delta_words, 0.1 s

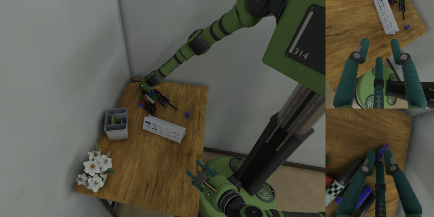R -133 776 904, -41 73 55, -44 -68 58, 19. L 108 611 283, -42 46 78, 27 -76 59, 42. Camera 799, -1 73 68, 100 1 0

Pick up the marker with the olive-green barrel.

R right 1 up 21 close 18
